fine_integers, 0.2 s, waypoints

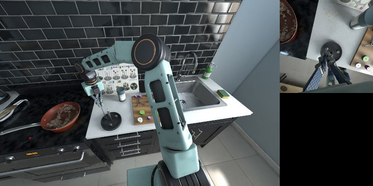R 473 322 176, 0 1 -100, 54 -84 -1, 4. Base. Camera 3 123 669, 74 -11 -67, -14 -99 0
47324,32244,17552,-30097,-8736,-53,360,0,0,0

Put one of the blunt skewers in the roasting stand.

47283,32178,17509,-30091,-8731,-56,0,-8,-5,0
